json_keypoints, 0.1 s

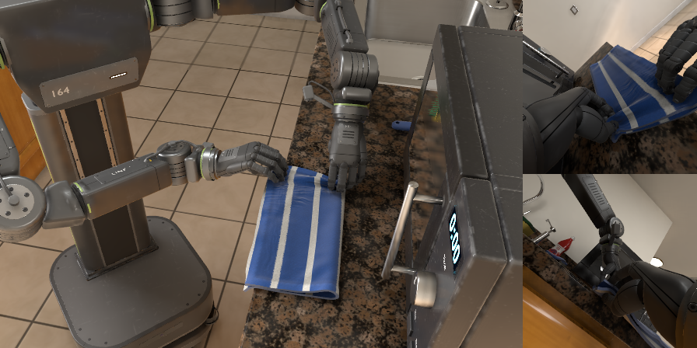R 451 231 916, 59 63 -50, 34 37 87, 0, tips 15 39 100, 20 51 105, 4 50 105, -11 48 103, -23 48 92. L 536 296 926, 0 0 -100, -77 64 0, 2, tips 15 -36 102, 18 -51 105, 4 -50 105, -11 -45 102, -23 -47 92. Camera 1014 -197 1545, -61 42 -67, 55 83 2
{"right": {"points": [380.3, 154.5, 975.7, 447.9, 227.0, 907.2, 454.6, 234.3, 924.6], "thumb": [14.8, 38.6, 100.5], "index": [20.1, 51.0, 104.6], "middle": [3.9, 50.1, 104.5], "ring": [-10.8, 47.7, 102.6], "little": [-23.3, 47.9, 91.8]}, "left": {"points": [535.7, 296.7, 1046.2, 527.8, 303.1, 926.1, 544.3, 289.3, 926.2], "thumb": [14.7, -36.1, 101.6], "index": [18.2, -50.9, 105.1], "middle": [3.7, -49.6, 104.5], "ring": [-10.7, -45.2, 102.3], "little": [-23.2, -46.8, 91.8]}}

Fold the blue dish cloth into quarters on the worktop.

{"right": {"points": [381.3, 154.7, 979.6, 448.1, 227.6, 910.9, 455.0, 234.9, 928.2], "thumb": [17.9, 65.4, 82.3], "index": [16.3, 29.7, 95.2], "middle": [4.0, 39.0, 99.6], "ring": [-10.7, 45.8, 102.3], "little": [-23.3, 47.3, 91.8]}, "left": {"points": [536.5, 297.2, 1046.7, 528.9, 303.2, 926.7, 544.2, 290.3, 926.7], "thumb": [18.2, -66.3, 81.4], "index": [16.4, -27.6, 94.4], "middle": [4.3, -38.0, 99.4], "ring": [-10.7, -43.9, 102.3], "little": [-23.3, -45.8, 91.8]}}
